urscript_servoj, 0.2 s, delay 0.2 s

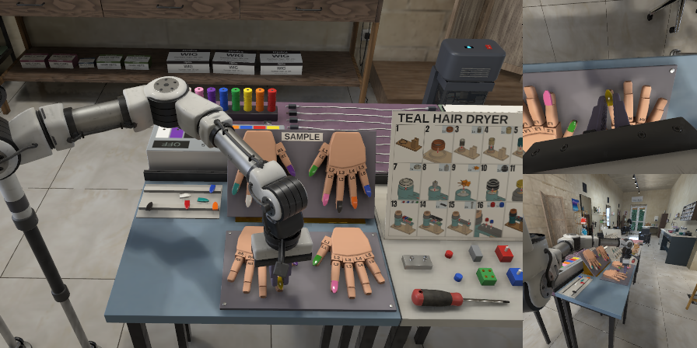R joints -34 94 96 84 -94 -85 26, 820 -75 902, 1 0 -100, -97 -26 -1, 12. Torso joints 653. Base. Camera 823 -661 1665, -6 77 -64, 100 9 2
servoj([-0.5991, 1.6385, 1.6672, 1.4613, -1.6451, -1.4772, 0.4538])
rq_move(226)
set_torso([0.653])
set_base([0.000, 0.000, 0.0000])

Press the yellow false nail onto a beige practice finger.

servoj([-0.5915, 1.6330, 1.6767, 1.4567, -1.6351, -1.4783, 0.4505])
rq_move(255)
set_base([0.000, 0.000, 0.0001])
